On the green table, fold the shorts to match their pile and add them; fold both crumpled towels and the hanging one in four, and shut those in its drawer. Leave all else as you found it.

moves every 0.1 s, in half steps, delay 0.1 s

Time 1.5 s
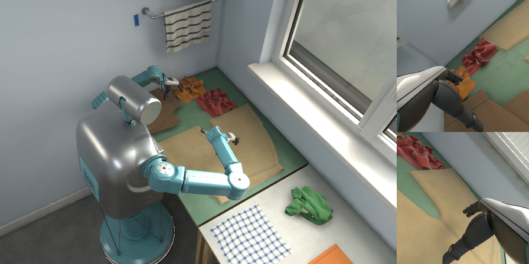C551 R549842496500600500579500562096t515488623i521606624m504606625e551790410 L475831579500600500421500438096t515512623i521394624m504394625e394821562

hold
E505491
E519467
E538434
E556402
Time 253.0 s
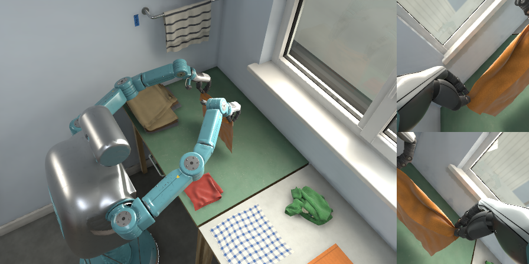C551 R550788499509599507575488565000t515537626i523550626m504551626e506760411 L518795551511599505411512455000t515460623i521446625m504447624e424775529

hold
hold
R500512500 L498512499
R500526500e508504491 L498526499
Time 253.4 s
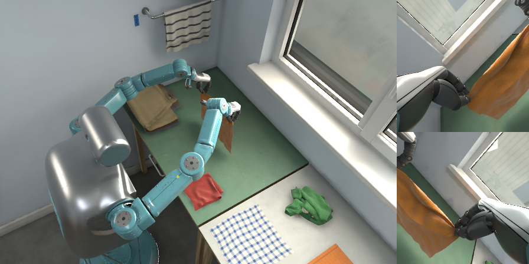C551 R550789499509599507575488565000t515537626i523550626m504551626e506760411 L518795550511599505411512455000t515460623i521446625m504447624e424775529

R498540496499500502500e514508488 L498538499499502502500
R494546494498500503500 L495544497498500503500
R486552492 L490548494498500503500
R481552489498500503500 L484548492498500503500
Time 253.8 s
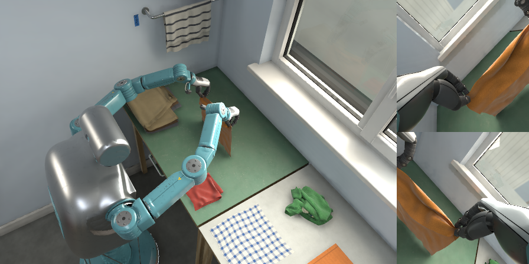C551 R549798498508599506575490565000t515537626i523550626m504551626e509763408 L517804550509600504411510456000t515460623i521446625m504447624e422780530

R473548483498500503500 L476544485498500503500
R466546479498500503500 L468542480498500503500
R459544475498500503500 L462540477498500503500
R456544473497500505500 L459538475498500503500
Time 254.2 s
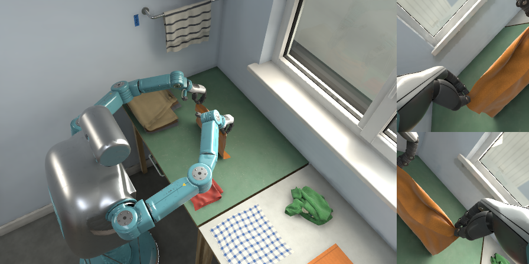C551 R542808493506600505576492565000t515537626i523550626m504551626e515768402 L510814546507600503411507456000t515460623i521446625m504447624e415785532

R456540473 L459538475498500503500e459512513
R457542474495500504500 L461538476497500505500
R459542475495500504500 L462538477497500505500
R461544476497500505500 L464538478497500505500
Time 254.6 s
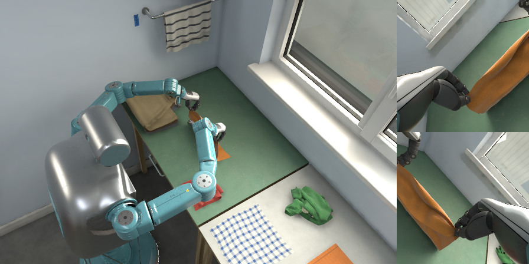C551 R533817488503600503576496565000t515537626i523550626m504551626e518772397 L502822540504600502411504455000t515460623i521446625m504447624e407788534

R461542476497500505500 L466538479
R461540476 L466536479498500503500
R459540475496500502500 L464534478497502505500
R457540474 L464532478
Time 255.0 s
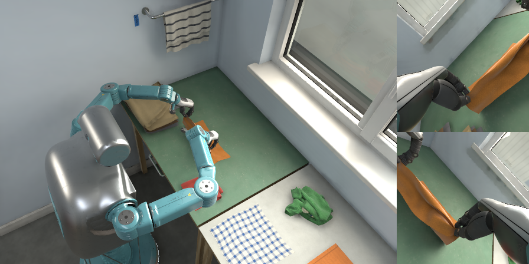C551 R524826482501600501576498565000t515537626i523550626m504551626e520776393 L495829536501600500410501456000t515460623i521446625m504447624e400791535

R457538474498500503500 L462530477499500502500
R456532473 L462526477
R457528474 L464522478499500502500
R459524475e502506492 L466518479
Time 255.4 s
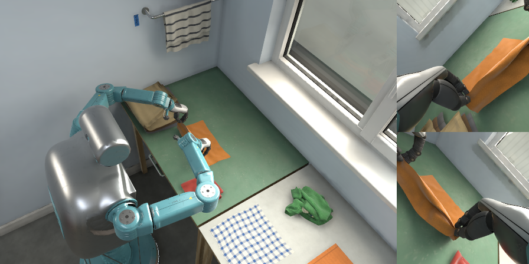C551 R515833476500600500576500565000t515537626i523550626m504551626e521781390 L487835531500600500410500456000t515460623i521446625m504447624e393793536

R466518479 L471514482
R476512485 L478508489
R491516495 L493510496
R503520502 L505514503
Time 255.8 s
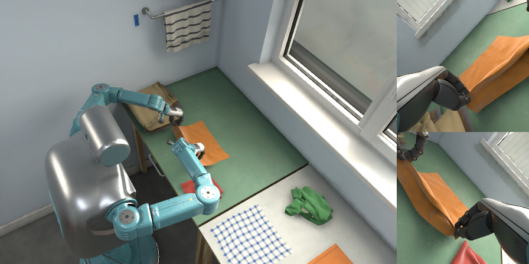C551 R510837473500600500576500565000t515537626i523550626m504551626e521782389 L482837528500600500410500456000t515460623i521446625m504447624e389793536

R512520507 L512518507
R515520509 L515520509
R515522509 L515520509
R515522509 L515520509
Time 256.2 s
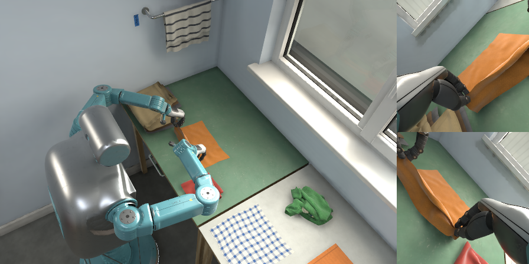C551 R513841475500600500576500565000t515537626i523550626m504551626e520784390 L485841530500600500410500456000t515460623i521446625m504447624e392795535

R512520507 L512518507
R509516505 L510516503
R503510502 L505510503
hold
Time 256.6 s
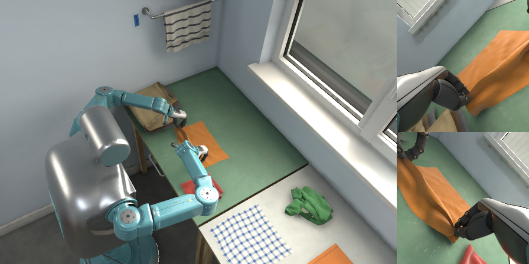C551 R515845476499600500576500565000t515537626i523550626m504551626e520786391 L487845531500600500410500456000t515460623i521446625m504447624e393797534

hold
hold
R500506500 L500506500e501496503
R498512499 L500514500
R495514497497500501500 L497518498499500502500
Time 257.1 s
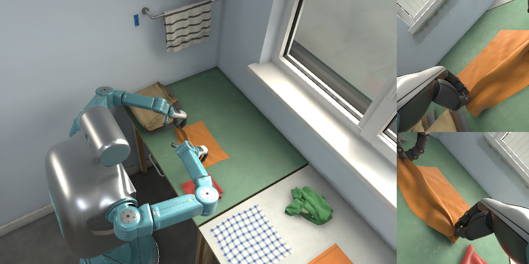C551 R515846476500600500576500565000t515537626i523550626m504551626e520787391 L487846531500600500410500456000t515460623i521446625m504447624e393796535

R488512493495500504500 L490518494499500506500
R481512489494500506500 L481514489497500510500
R476510485495500509500e500498500 L474510484495500509500
R473508483495500509500 L473506483496500507500
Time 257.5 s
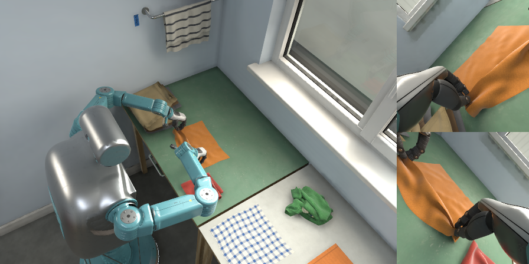C551 R512848474497600497576505565000t515537626i523550626m504551626e520788391 L484849529495600498410495456000t515460623i521446625m504447624e392797535

R471504482494500506500 L471504482498500508500
R471504482 L471504482
R473506483498500503500 L471506482498500503500
R471506482 L471506482
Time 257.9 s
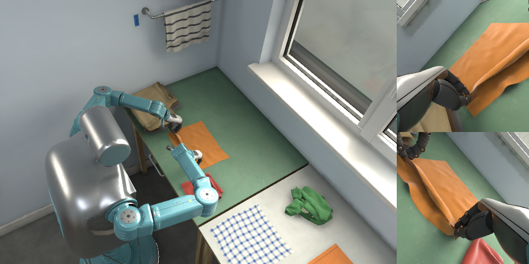C551 R505849470493600494576509565000t515537626i523550626m504551626e520789390 L478850526492600496411491456000t515460623i521446625m504447624e389796535

R471506482 L473506483
R474508484 L474504484
R476508485 L476506485
R481506489 L480504488
